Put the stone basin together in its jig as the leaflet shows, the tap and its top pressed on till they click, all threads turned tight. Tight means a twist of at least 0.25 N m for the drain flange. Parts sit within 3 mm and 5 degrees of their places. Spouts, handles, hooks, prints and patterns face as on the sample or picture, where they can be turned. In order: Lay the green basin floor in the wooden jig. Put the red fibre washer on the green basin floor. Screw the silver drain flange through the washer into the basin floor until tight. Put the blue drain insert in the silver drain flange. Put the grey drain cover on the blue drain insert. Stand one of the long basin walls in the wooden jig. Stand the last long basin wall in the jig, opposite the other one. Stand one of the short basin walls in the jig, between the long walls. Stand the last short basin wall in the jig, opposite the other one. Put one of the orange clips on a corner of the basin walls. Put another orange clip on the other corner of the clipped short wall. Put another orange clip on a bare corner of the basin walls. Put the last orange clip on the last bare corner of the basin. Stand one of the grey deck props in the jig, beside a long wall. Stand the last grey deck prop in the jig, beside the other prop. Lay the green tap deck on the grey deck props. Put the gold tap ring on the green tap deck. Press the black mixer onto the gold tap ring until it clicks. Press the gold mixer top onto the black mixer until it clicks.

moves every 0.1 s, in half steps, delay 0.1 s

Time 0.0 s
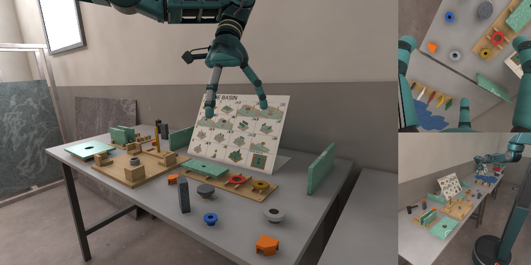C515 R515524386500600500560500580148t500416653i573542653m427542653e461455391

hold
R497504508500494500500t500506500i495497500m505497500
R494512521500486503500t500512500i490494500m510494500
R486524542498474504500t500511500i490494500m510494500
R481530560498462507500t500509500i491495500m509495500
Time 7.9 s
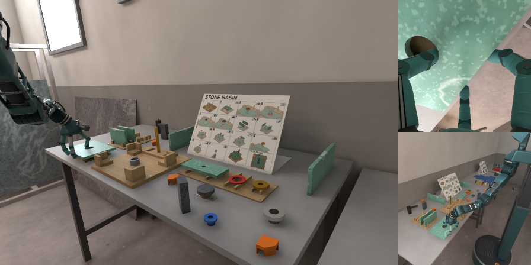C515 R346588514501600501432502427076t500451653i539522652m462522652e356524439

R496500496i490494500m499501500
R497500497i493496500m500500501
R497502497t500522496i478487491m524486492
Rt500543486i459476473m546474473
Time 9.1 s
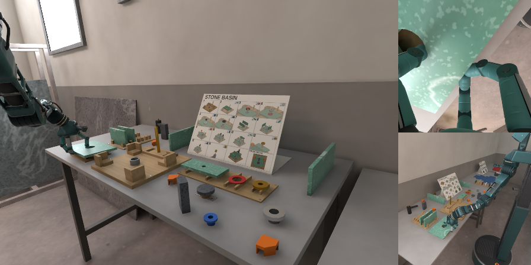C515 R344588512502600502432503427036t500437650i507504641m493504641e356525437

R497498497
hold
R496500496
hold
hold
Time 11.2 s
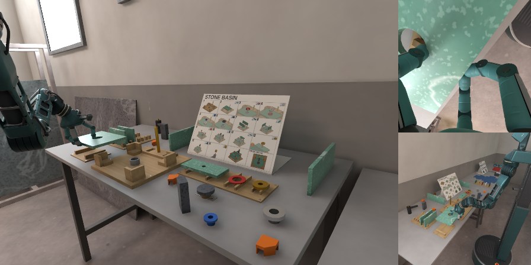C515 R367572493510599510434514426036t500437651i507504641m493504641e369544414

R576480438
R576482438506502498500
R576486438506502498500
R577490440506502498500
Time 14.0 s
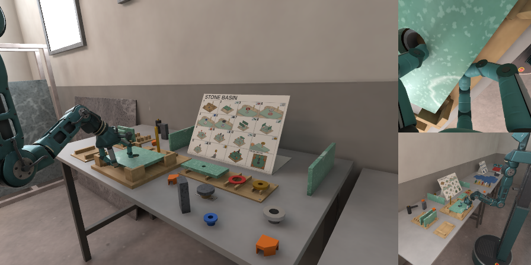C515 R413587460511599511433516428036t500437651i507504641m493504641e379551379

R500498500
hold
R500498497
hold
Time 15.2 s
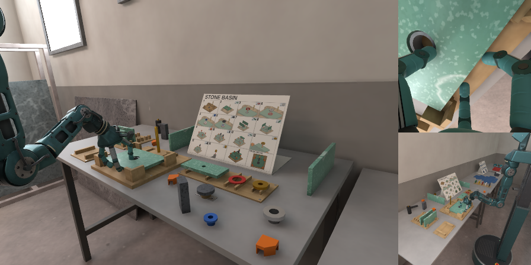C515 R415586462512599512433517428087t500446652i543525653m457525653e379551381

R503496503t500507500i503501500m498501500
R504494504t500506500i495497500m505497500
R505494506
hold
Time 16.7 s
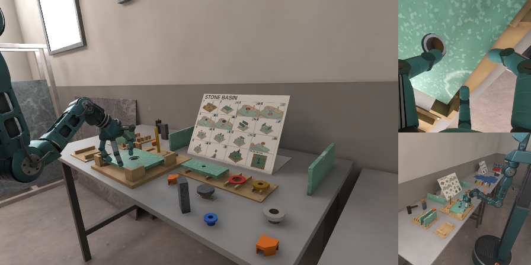C515 R419578463511599511431516429077t500454652i541524652m459524652e382551389

R589480522498524507500t500504500i496497500m504497500
R602488525495528507500t500496501i505503501m496503501
R605490528497528505500
R605492528497528505500i507504501
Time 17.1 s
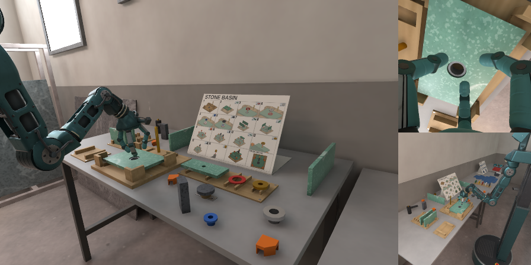C515 R437574468508599508419511442065t500458652i535520652m465520652e392547403

R603494526498528507500t500498500
R605496525497528505500
R603496526498526504500
R596498524497524503500
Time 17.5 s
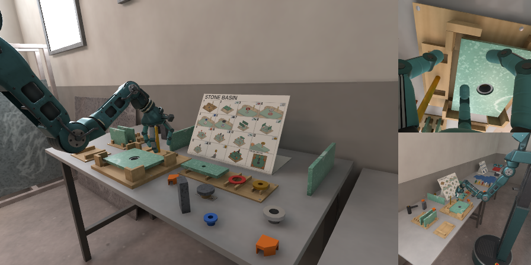C515 R459573473504600504409505460074t500455652i539523652m461522652e406539416

R586500522497522503500
R566500517497518503500
R545500511499512501500
R521500506
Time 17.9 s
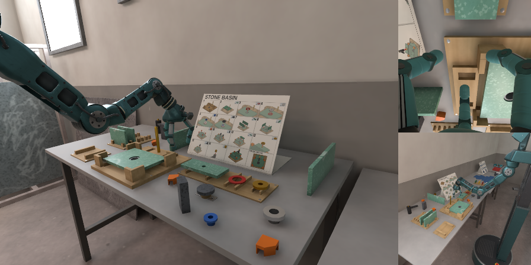C515 R475573477501600502404501474074t500455652i539523652m461522652e417529423

hold
hold
B500500499
B501500492
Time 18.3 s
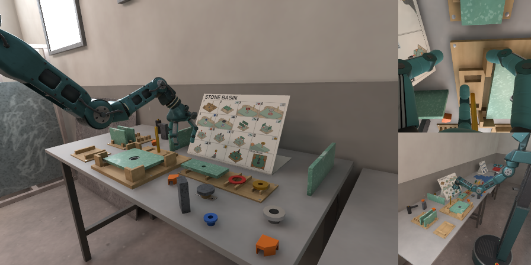C515 R477573478501600502403502475074t500455652i539523652m461522652e417529424

B503500479
R501500499500502500500 B505500462
B507500448
R504500499 B508500437
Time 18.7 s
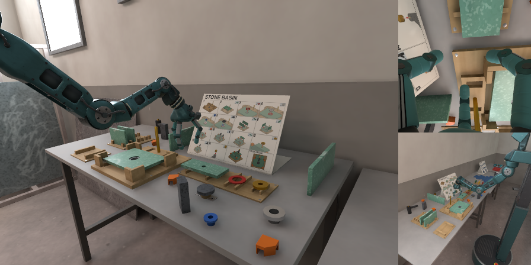C515 R486573471502600502402502483074t500455652i539523652m461522652e423529420

B509499430
R501500498 B510499426
B510499426
B509499430
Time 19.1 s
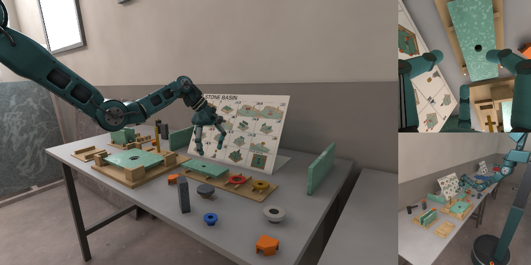C515 R508573447502600501400502503074t500455652i539523652m461522652e437529410

B508499437
B507500447
B505500460
B503500475
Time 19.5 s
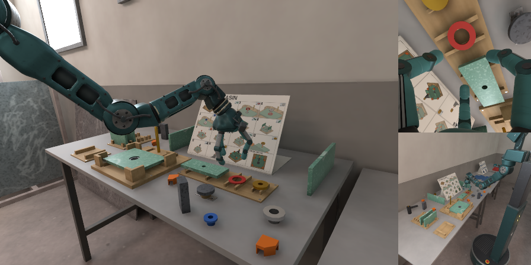C515 R523573423502600501402502520074t500455652i539523652m461522652e445529400

R497498503 B501500490
hold
R499500504
hold
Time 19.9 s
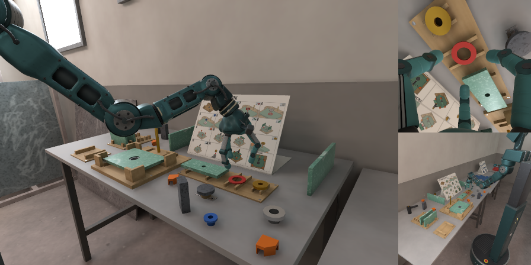C515 R524573419502600501403502523074t500455652i539523652m461522652e446529399

hold
hold
R500502500
R500512500
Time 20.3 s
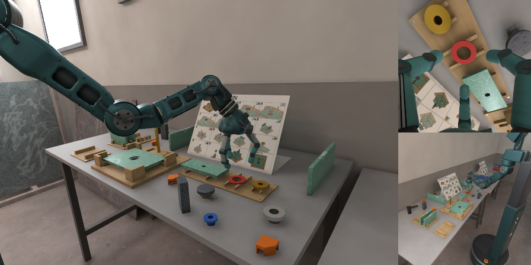C515 R524573419502600501403502523074t500455652i539523652m461522652e446529399

R498526499499500502500
R500538500499500504500
R500546500499498504500
R500540500
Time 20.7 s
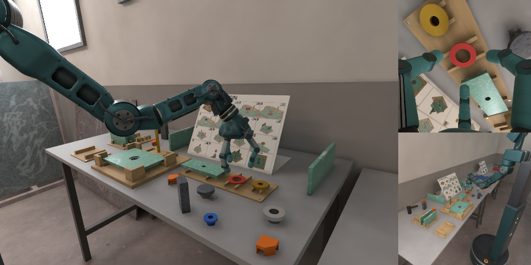C515 R524579419500600500403500523074t500455652i539523652m461522652e446529399

R500530500
R500516500
hold
hold
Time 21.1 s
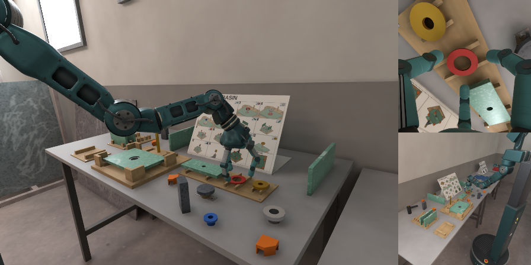C515 R524584419500600500403500522074t500455652i539523652m461522652e446529399

hold
R502510505
R503520508
R502526507
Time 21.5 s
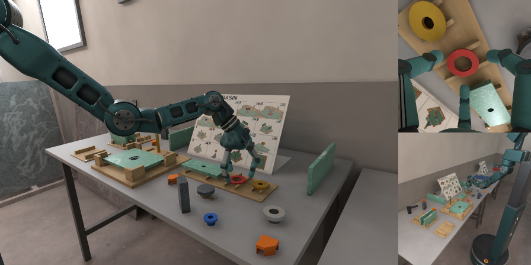C515 R525586420500600500403500522074t500455652i539523652m461522652e446528400

R501524503
R500516500
hold
R500500500
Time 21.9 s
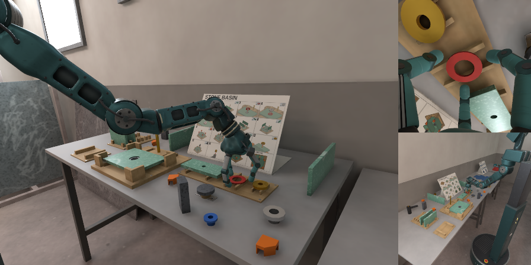C515 R525590420500600500403500522074t500455652i539523652m461522652e446528400

hold
Rt500503500i498499500m502499500
Rt500508500i493496500m507496500
Rt500512500i490494500m510494500
Rt500512500i490494500m510494500
Rt500501500i498499500m502499500
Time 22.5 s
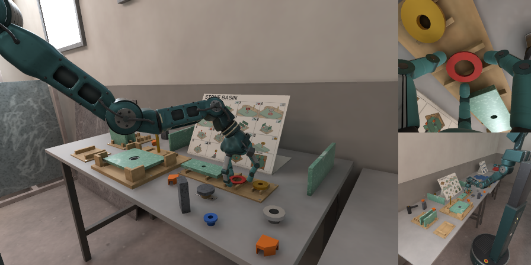C515 R525590421500600500403500522057t500464652i532519653m468518652e446528400

Rt500504499i494497499m505497499
Rt500505498i493496498m507496498
Ri492495498
Rt500506499m507496498
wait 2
R497482501
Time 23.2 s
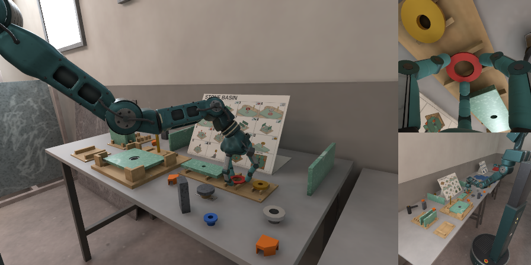C515 R525590421500600500403500522051t500467652i529517653m470517652e446528400

R492464503
R470460517
R443466532500498500500
R421470545
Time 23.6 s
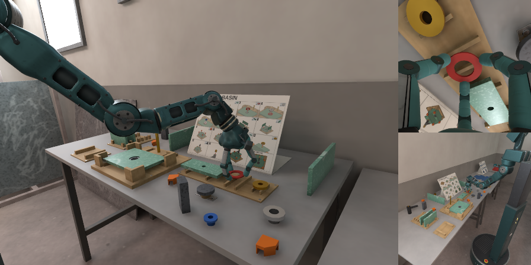C515 R521583423500600500403500522051t500467653i529517653m470517652e441532401

R410472551500496500500
R403476553499496502500
R402480555499494502500
R402484555499494502500
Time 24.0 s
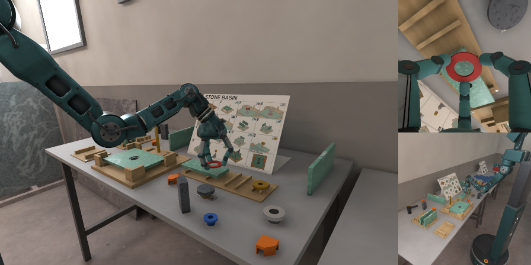C515 R502578433501600500402501519051t500467653i529517653m470517652e429539403

R402488555499494502500
R402490555499494502500
R402492555499492502500
R402494555499492502500
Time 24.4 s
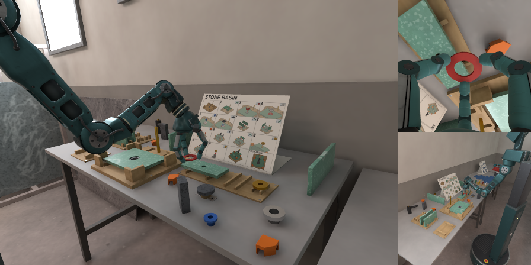C515 R481575445501600500401501515051t500467653i529517653m470517652e418543405

R402496555500492500500
R400498554501492503500
R402500555501490503500
R402502555499490502500
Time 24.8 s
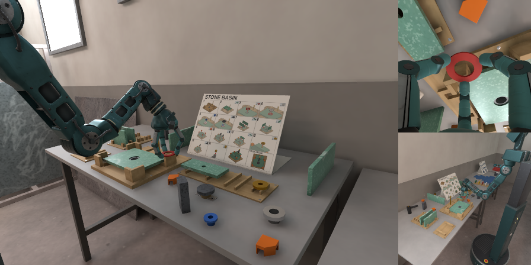C515 R460574456500600500400500509051t500467653i529517653m470517652e409544408

R402502555500490500500
R404502556500490500500
R407504553501490503500
R418506546501492503500
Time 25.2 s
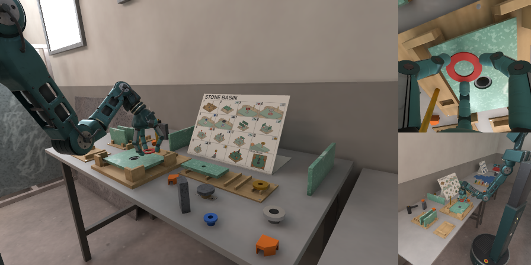C515 R442575466501600499400501502051t500467653i529517653m470517652e403544410

R430510538499492502500
R456518526
R478526513
R492520503
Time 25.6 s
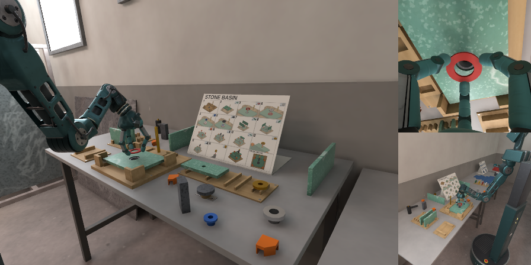C515 R427578475500600499400500497051t500467653i529517653m470517652e398543414

hold
hold
hold
R501506498
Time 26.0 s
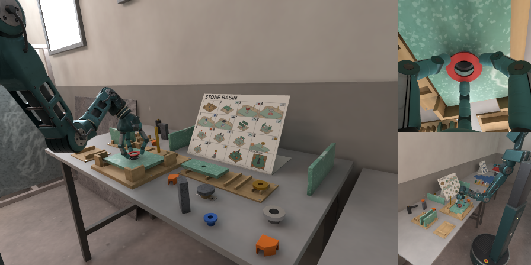C515 R427579475500600499400500497051t500467653i529517653m470517652e398544413

R501512496501498498500
R501512496
R501510498
R500508500
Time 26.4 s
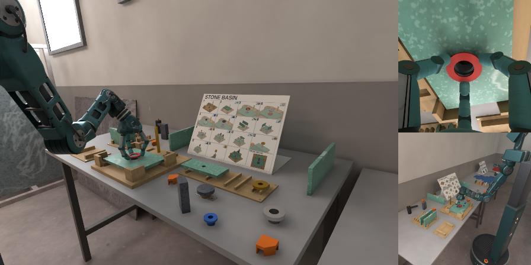C515 R427581474501600500400501496051t500467653i529517653m470517652e398544412

R500506500
Ri493497498
hold
Ri493497498
Ri493497498
Rt500504499i495498499m505497499
Rt500501500i498499500m502499500
R500498500t500499500i501500500m499500500
Rt500499500i501501500m499501500
Rt500498500i502501500m498501500
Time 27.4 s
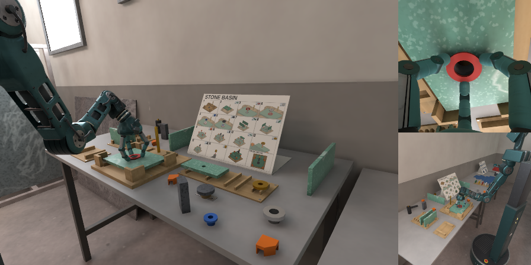C515 R427582474501600500400501496054t500465653i531518653m469518653e398544412

Rt500498500i502501500m498501500
Rt500494500i505503500m495503500
Rm496502500
hold
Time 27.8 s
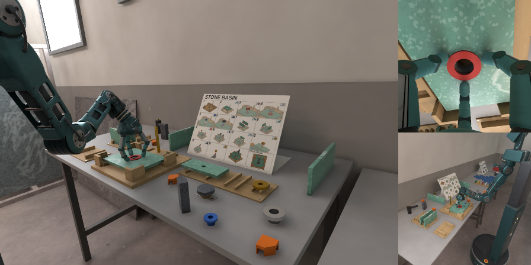C515 R427582474501600500400501496063t500460653i534520653m465520653e398544412

hold
hold
R500480500t500499500m499501500
R504462495500502500500i501500500
R527462480500504500500
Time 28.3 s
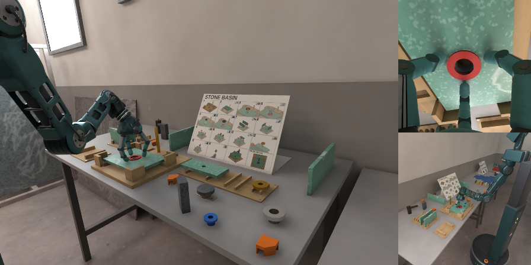C515 R427580475501600500400501496066t500459653i536521653m464521653e398544413

R554476460500508500500
R575488443500512500500
R588494433500512500500
R593496430500512500500
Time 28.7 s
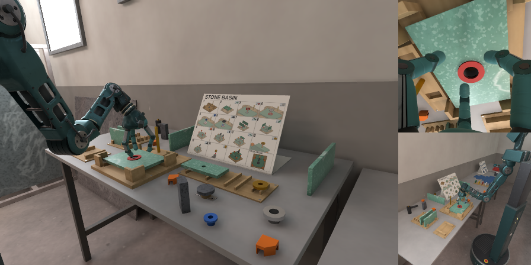C515 R439575466501600500400501503067t500458653i536521653m464521653e403545408

R592498428500514500500
R592498428500514500500
R591500430498514499500
R592500428498514499500
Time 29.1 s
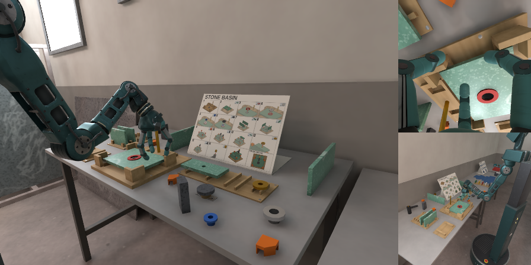C515 R458574451500600500401500512067t500458653i536521653m464521653e409546403

R590500427498512499500
R588500426501512498500
R589500425501512498500
R589502425501512498500
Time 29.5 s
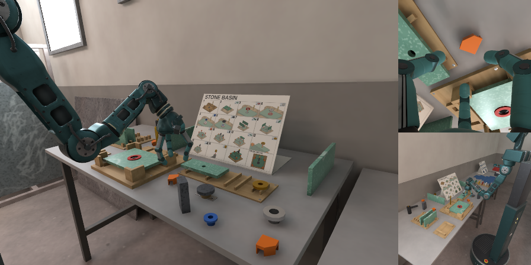C515 R477575435500600500402500521067t500458653i536521653m464521653e416545399

R587502424498512499500
R585504423498512499500
R584504421500512500500
R582504418501510498500
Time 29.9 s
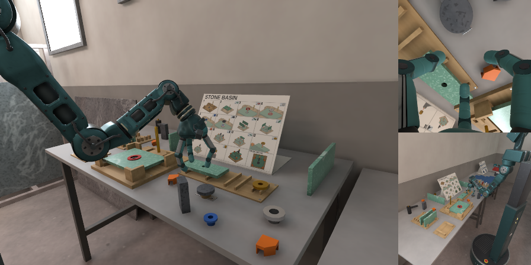C515 R495575419499600500405499530067t500458653i536521653m464521653e426542395

R582504418499510497500
R580506419499510497500
R579508417501510498500
R577508416500508500500
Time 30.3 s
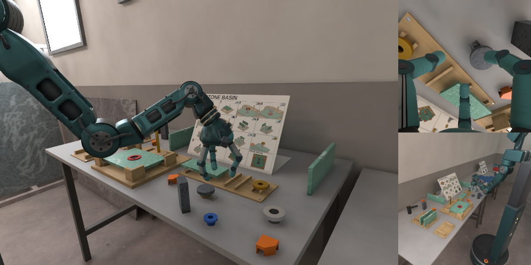C515 R512577402500600500407500537067t500458653i536521653m464521653e437538390

R577508416498508499500
R577508416499508497500
R574510419501510498500
R564508426501508498500
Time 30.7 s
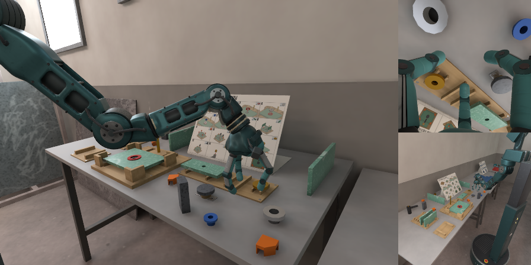C515 R529579384499600500409499542068t500458653i536521653m464521653e450529383

R553510439501506498500
R536520460
R520526480
R507520494
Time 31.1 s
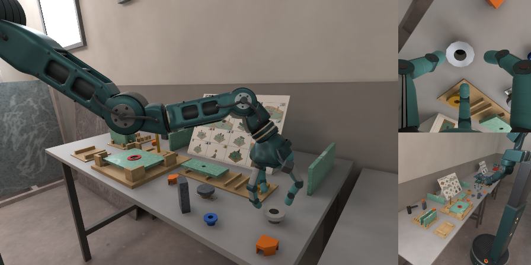C515 R538582373499600501411499546068t500458653i536521653m464521653e457521379

R503506499
hold
hold
R500502500498510499500
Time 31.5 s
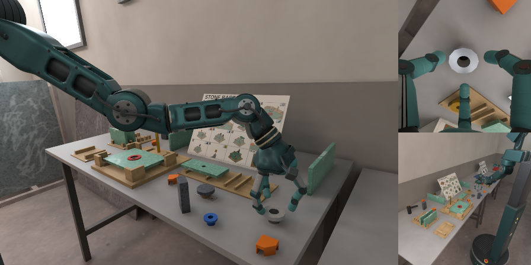C515 R539584372500600501411500546068t500458653i536521653m464521653e457521379

R503506499498520499500
R503510499498528499500
R503518499500530500500
R500526500500520500500
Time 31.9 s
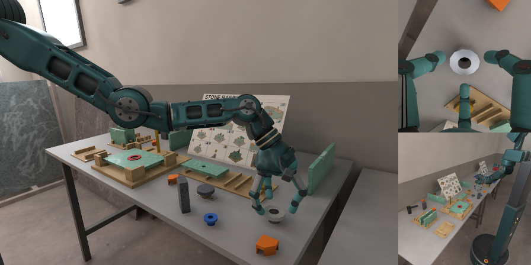C515 R539585372500600500417500556068t500458653i536521653m464521653e459519380

R500528500500508500500
R500520500
hold
hold
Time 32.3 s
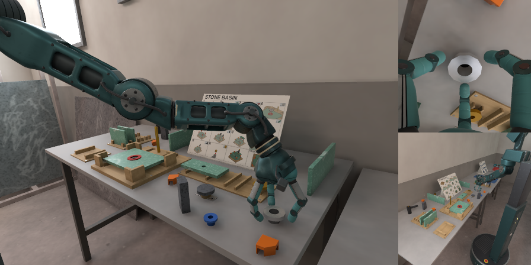C515 R539590372500600500423500564068t500458653i536521653m464521653e462515381

hold
Rt500506500i495497500m505497500
Rt500512500i490494500m510494500
Rt500513500i489494500m511494500
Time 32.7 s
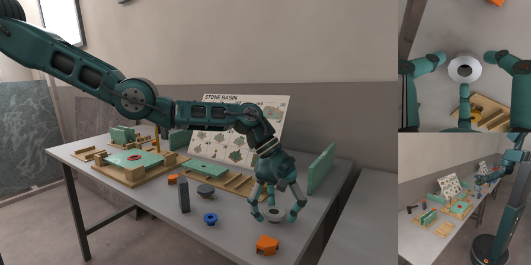C515 R540590372500600500423500564058t500463653i533519653m467519653e462515381

Ri489494500m511494500
Rt500501500i498499500m500500499
Rt500509496i489494495m511494495
Rt500518493i479488490m521488490
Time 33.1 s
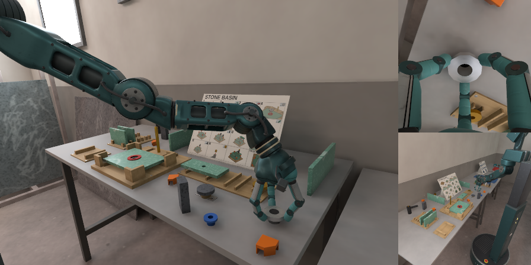C515 R539590372500600500423500564048t500469653i528516653m471517653e462515381

Rt500524489i472484484m529483485
Rt500523490i472484485
Rm527484486
hold
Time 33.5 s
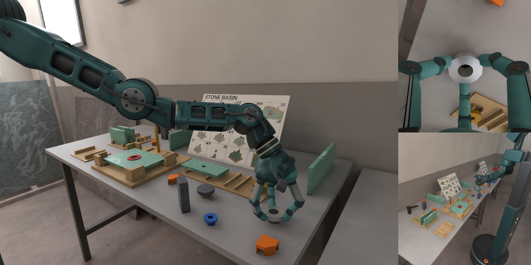C515 R540590372500600500423500564045t500471652i527516652m473516652e462515381

hold
hold
hold
R500496500
hold
R500498500
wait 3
